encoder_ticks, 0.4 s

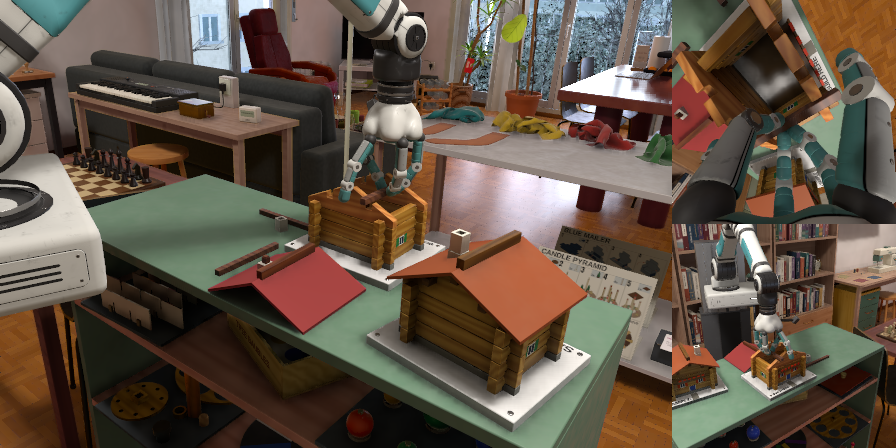R joints -6 38 86 1 55 74, 665 65 142, 0 1 -100, 36 -93 -1, 8, tips 0 -12 146, 89 -29 145, 7 9 146, -7 9 146, -89 -29 145. Torso joints 722. Base. Camera 87 -694 470, 49 78 -39, 85 -52 3
1982,2481,3028,2057,2679,2893,8,0,-12,146,89,-29,145,7,9,146,-7,9,146,-89,-29,145,722,0,0,2048

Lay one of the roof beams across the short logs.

1983,2489,3028,2057,2671,2892,0,0,4,136,89,-29,145,6,-3,140,-6,-4,140,-89,-30,145,722,0,0,2048
